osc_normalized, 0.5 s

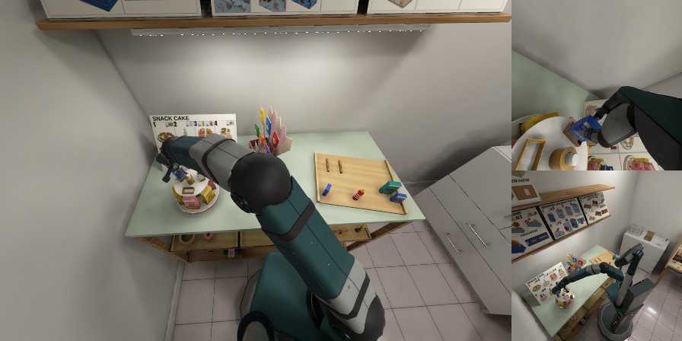R 311 661 196, 19 1 -98, 14 99 4, 5, tips 16 32 124, 15 61 126, 6 44 67. Base. Head 19 54. Camera 10 197 774, 56 19 -80, 33 -95 0

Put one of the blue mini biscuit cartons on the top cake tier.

[0.016, -0.007, -0.099, 0.010, -0.016, 0.006, 1.00, 0.000, 0.000, 0.000, 0.000, 0.000, 0.000, 0.000, 0.000, 0.000, 0.000, 0.000, 0.000, 0.000, 0.000]
